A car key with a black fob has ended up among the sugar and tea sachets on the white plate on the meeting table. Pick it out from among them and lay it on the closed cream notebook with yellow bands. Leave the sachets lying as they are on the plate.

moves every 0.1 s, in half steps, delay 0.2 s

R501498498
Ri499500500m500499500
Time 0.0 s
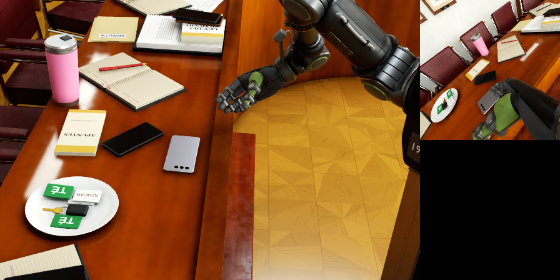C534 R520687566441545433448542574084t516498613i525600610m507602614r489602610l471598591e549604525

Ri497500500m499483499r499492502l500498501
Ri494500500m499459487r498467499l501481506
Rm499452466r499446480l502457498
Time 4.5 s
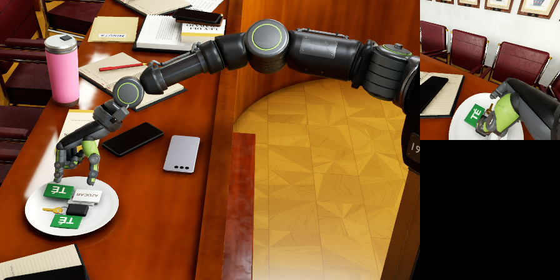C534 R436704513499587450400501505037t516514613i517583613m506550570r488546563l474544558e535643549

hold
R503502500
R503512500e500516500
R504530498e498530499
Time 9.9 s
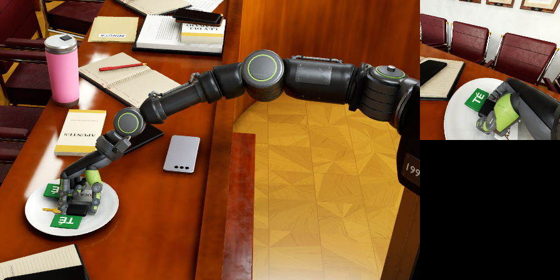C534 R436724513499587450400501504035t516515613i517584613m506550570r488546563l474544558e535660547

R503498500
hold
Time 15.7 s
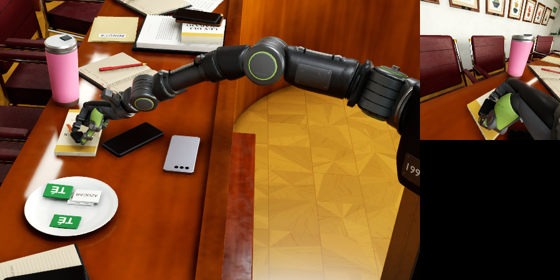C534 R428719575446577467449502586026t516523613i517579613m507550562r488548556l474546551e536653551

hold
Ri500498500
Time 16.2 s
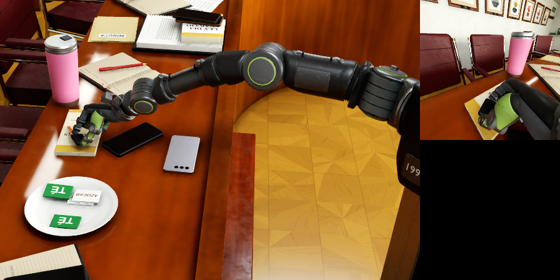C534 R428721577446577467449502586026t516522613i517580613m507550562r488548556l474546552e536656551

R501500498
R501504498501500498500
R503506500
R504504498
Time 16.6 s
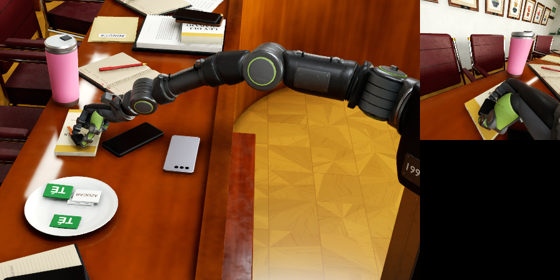C534 R428721576446577467449502586026t516522613i517580613m507550562r488548556l474546552e536656551

R504504498
R504506498t501507499i500497500m500500501r500500501
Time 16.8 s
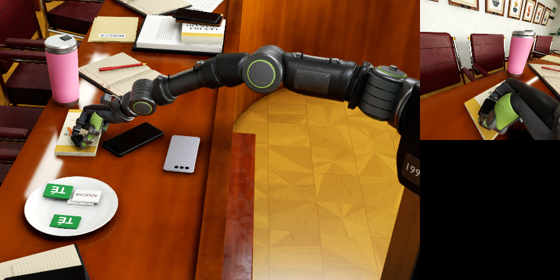C534 R427722577447578467449501586026t516522613i517580613m507550562r488548556l474546552e536658551

R504506498t501509498i500496500r499500500
R506506500t501510498i500494500m500500499r500500499
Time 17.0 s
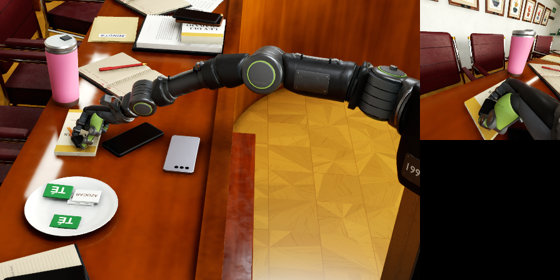C534 R428722576447578467449501586026t516522613i517580613m507550562r488548556l474546552e536658551

R504496498t501513497i500492500l500500499
hold
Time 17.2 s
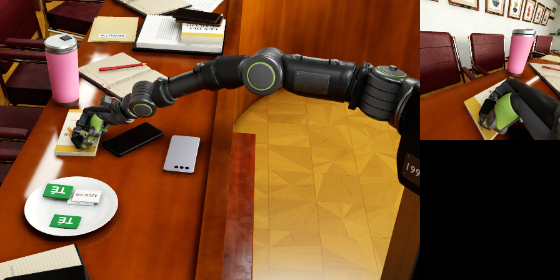C534 R428723576446578467449501586026t516523613i517580613m507550563r488548556l474546552e536659551

hold
Rt502512498
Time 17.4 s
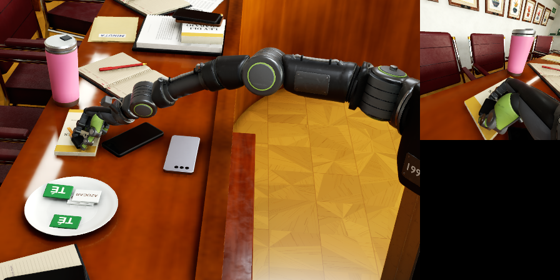C534 R428723577447578467449501586026t516523613i517579613m507550562r488548556l474546551e536658551

hold
hold
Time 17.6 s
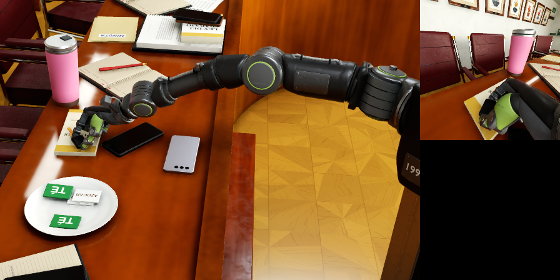C534 R428723577447578467449501586026t515523613i517579613m507550562r488548555l474546551e536658551

R504498498t501507499i500496500
Rt500501500i500499500
Rt500499500i500501500
R504498498t500499500i500502500
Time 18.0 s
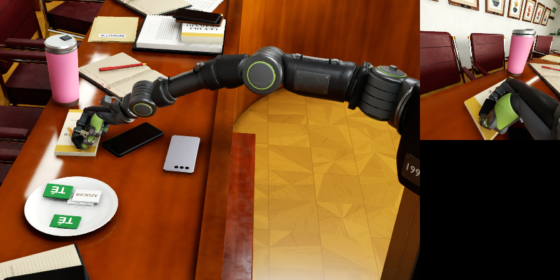C534 R428723577447578467449501586027t515522613i517579613m507550562r488548555l474546551e536658551

Rt500498500i500503500
R504494498t500498500i500503500
R504486498t500492500i499506499m500500503r500500501l500499502
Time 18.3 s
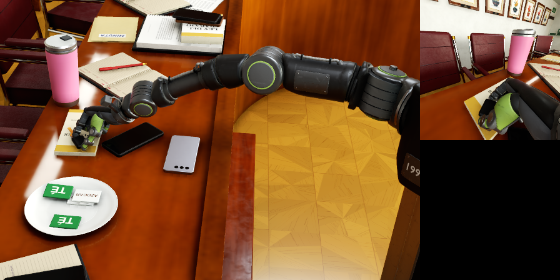C534 R428723577447578467449501586028t515521613i517580613m507550562r488548555l474546551e536658551

R503472497t501490500i500507499m500500505r500498503l500498503
R507448495t501492500m500499506r500499505l500499505
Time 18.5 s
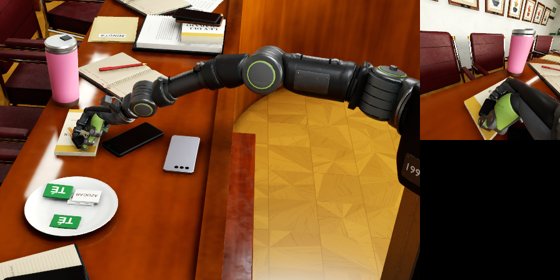C534 R428723577447578467449502586030t515520613i517582613m507550562r488548555l474546551e536658551

R512424492m500500504r500499503
R523402491t500499500m500500504r500500505l500500504
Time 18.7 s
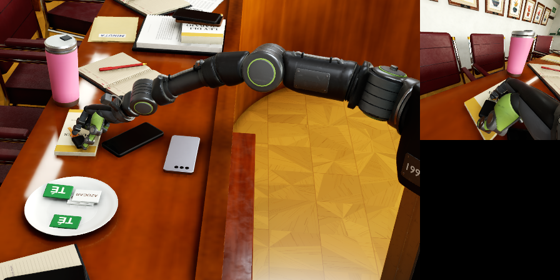C534 R428720576447578467449502586038t516514614i517586612m507550565r488547557l474544553e536653551

R535396490m500501503
R546410489
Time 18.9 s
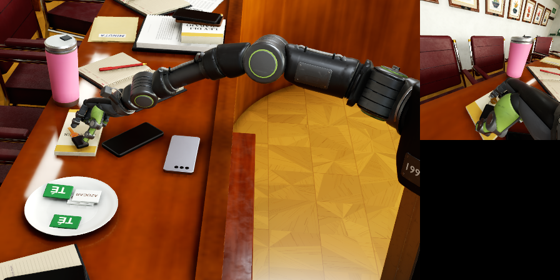C534 R429712576447578467449501586041t516511614i517588612m507549568r488546560l474544556e538644551

R549432489i499501500r500500502
R535462493
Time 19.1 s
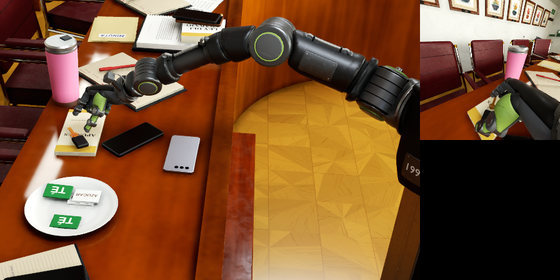C534 R432702575446578467449501586042t516511614i517588612m507550570r488546562l474544557e541634550

R515484494
R503498497
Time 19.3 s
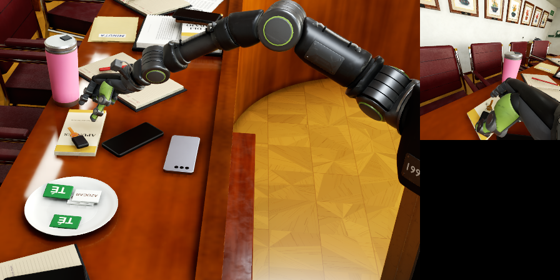C534 R437696574446578467449501586042t516511614i517588612m507550570r488546563l474544558e544627549

R500500497500500500500
hold
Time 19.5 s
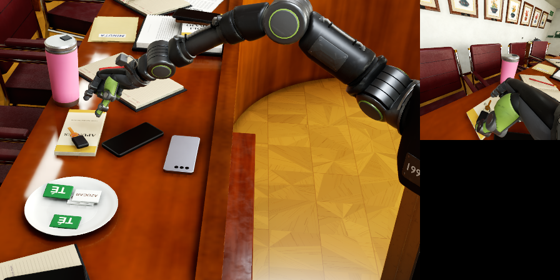C534 R438695574446578467449501586042t516511614i516589612m507550570r488546564l474544558e544627549

hold
hold
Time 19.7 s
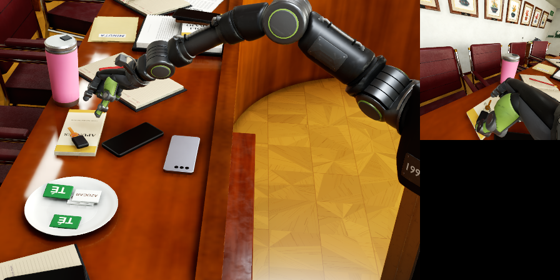C534 R437696574446578467450501586042t516511614i516589612m507550570r488546564l474544558e544627549

hold
hold
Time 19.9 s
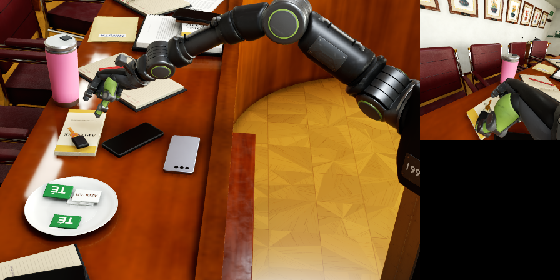C534 R437696574446578467450501586042t516511614i516589612m507550570r488546564l474544558e544627549

hold
hold
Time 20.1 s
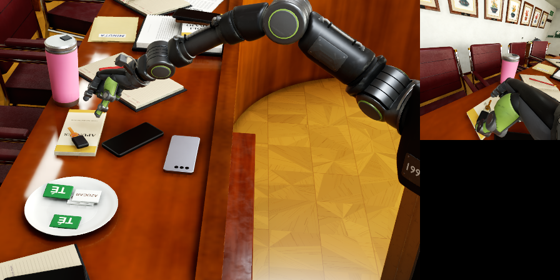C534 R437696574446578467450501586042t516511614i516589612m507550570r488546564l474544558e544627549

hold
hold
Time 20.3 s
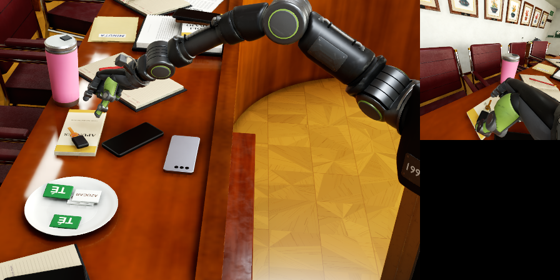C534 R437696574446578467449501586042t516511614i516589612m507550570r488546564l474544558e544627549

hold
hold
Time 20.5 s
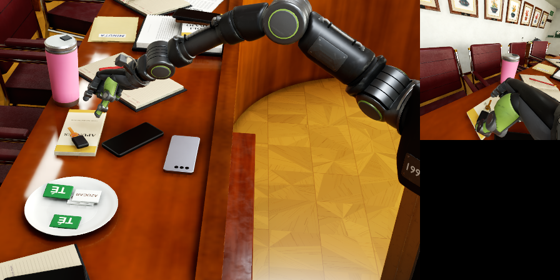C534 R437696574446578467449501586042t516511614i516589612m507550570r488546564l474544558e544627549

done
